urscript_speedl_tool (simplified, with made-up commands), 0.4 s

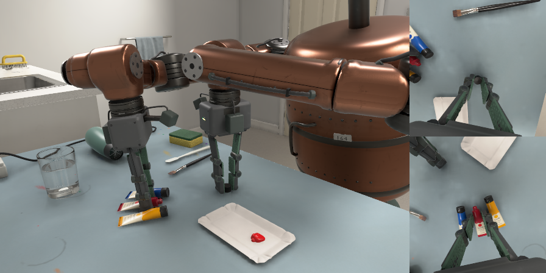R -133 324 570, 9 100 0, 0 0 -100, 24. L 36 325 627, 0 100 0, 91 0 40, 20. Camera 348, -1 33 95, 100 4 0

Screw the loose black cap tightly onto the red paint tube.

right: speedl(in_tool([0.002, 0.000, -0.007, 0.00, 0.00, 0.00]), a=5)
right: rq_move(214)
left: speedl(in_tool([0.001, -0.001, -0.008, 0.01, 0.02, 0.00]), a=5)
left: rq_move(234)
